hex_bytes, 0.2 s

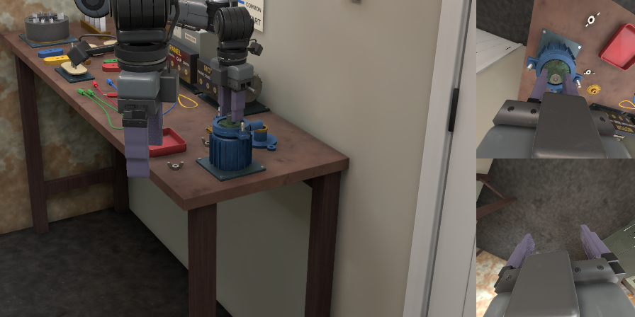R -119 448 980, 0 100 0, -8 0 -100, 94. L -6 667 1680, 0 100 0, -66 0 76, 32. Base. Camera 1622, 1 42 91, 100 -1 0

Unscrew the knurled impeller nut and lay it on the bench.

800800800800800800000800800800800800800FF5800800800
